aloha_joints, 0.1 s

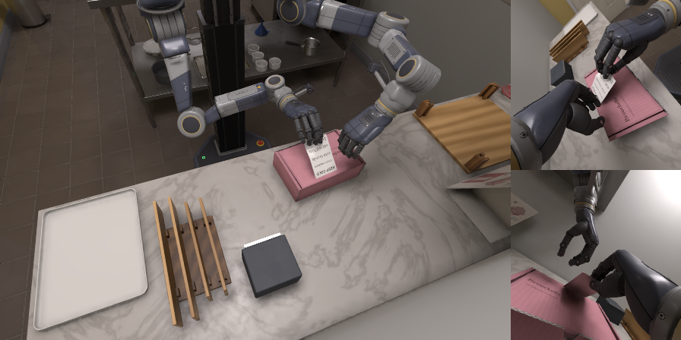R joints -7 35 -72 93 -58 -77 78, 502 121 961, 84 9 -53, 53 5 85, 0, tips 15 43 124, 21 53 126, 5 55 125, -12 50 121, -28 51 109. L joints 40 89 -77 64 109 -86 -59, 557 201 972, -1 13 -99, -11 98 13, 20, tips 15 -29 124, 21 -65 125, 4 -65 125, -13 -65 122, -28 -67 109. Torso joints 521. Base. Camera 922 -232 1567, -52 20 -83, 33 94 3
[0.704, 1.556, -1.339, 1.118, 1.894, -1.506, -1.026, 0.21, 0.015, -0.029, 0.124, 0.021, -0.065, 0.125, 0.004, -0.065, 0.125, -0.013, -0.065, 0.122, -0.028, -0.067, 0.109, -0.129, 0.612, -1.252, 1.628, -1.016, -1.351, 1.357, 0.00, 0.015, 0.043, 0.124, 0.021, 0.053, 0.126, 0.005, 0.055, 0.125, -0.012, 0.050, 0.121, -0.028, 0.051, 0.109, 0.521, 0.000, 0.000, 0.000]

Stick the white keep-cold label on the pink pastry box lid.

[0.681, 1.543, -1.347, 1.130, 1.879, -1.488, -1.003, 0.21, 0.015, -0.029, 0.124, 0.021, -0.065, 0.125, 0.004, -0.064, 0.124, -0.013, -0.065, 0.122, -0.028, -0.068, 0.109, -0.120, 0.578, -1.275, 1.621, -1.053, -1.353, 1.382, 0.00, 0.016, 0.054, 0.120, 0.020, 0.044, 0.122, 0.005, 0.050, 0.123, -0.012, 0.049, 0.120, -0.028, 0.051, 0.109, 0.521, 0.000, 0.000, 0.000]
